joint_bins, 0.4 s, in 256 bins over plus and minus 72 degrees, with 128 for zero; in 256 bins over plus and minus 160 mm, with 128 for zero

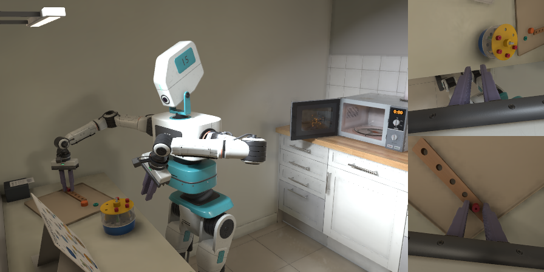R joints 102 76 -117 80 -84 75 -42, 435 -542 29, 0 0 -100, 71 -70 0, 29. L joints 121 67 -109 116 -54 72 45, 390 181 223, 0 -50 -86, 1 -86 50, 20. Torso joints 389. Base. Camera 1006 1203 778, -64 -72 -27, -74 67 -3

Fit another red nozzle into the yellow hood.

128 128 128 128 128 128 128 1 128 128 128 128 128 128 128 40 128 128 128 128
